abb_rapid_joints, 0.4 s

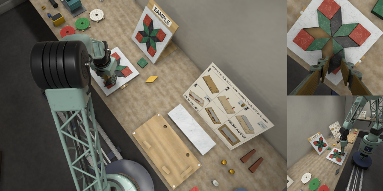R joints 35 33 117 0 30 23, 572 -383 62, 0 0 -100, -85 -52 0, 37. Torso joints 55. Base. Camera 23 -239 1272, 27 -19 -94, -61 -79 -1
MoveAbsJ [35.3,32.8,117.1,0.3,30.2,22.8], vmax, fine, tool0;
g_MoveTo 36.7;
Set_torso [55.0];
Set_base [0.0,0.0,0.0];

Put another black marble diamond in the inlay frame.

MoveAbsJ [34.1,33.4,112.4,0.3,34.2,15.7], vmax, fine, tool0;
g_MoveTo 27.7;
Set_base [0.1,0.1,0.0];
